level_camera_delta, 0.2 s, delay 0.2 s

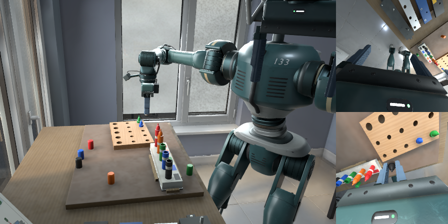R -71 352 999, -1 100 0, -8 0 100, 19. L 206 86 417, 0 100 0, -71 0 70, 110. Base. Camera 509, 1 34 94, 100 -4 0

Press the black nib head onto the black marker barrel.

R529479406500500500493 L500500500
